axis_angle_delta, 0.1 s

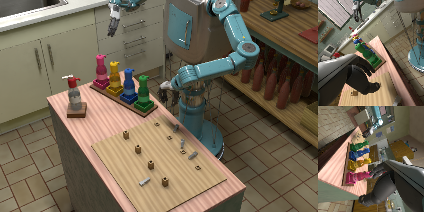R 437 -172 1110, 47 2 -88, 34 92 20, 67, tips 15 6 124, 21 88 126, 4 87 126. L 442 376 1016, 0 0 -100, -28 96 0, 30, tips 15 -24 124, 24 -69 125, 6 -70 125. Base. Camera 1218 1477 2098, -42 -65 -63, -84 55 0

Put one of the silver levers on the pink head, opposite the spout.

right position: 0.0 0.0 0.0; thumb: 0.0 0.0 0.0; index: 0.0 0.0 0.0
left position: -0.9 3.2 -3.8; rotation: 0.00 0.00 1.00 8.0; gripper: 2.3; thumb: 0.0 -0.6 -0.1; index: -0.1 0.4 -0.1; middle: 0.0 0.4 -0.1
base: 0.0 0.0 0.0
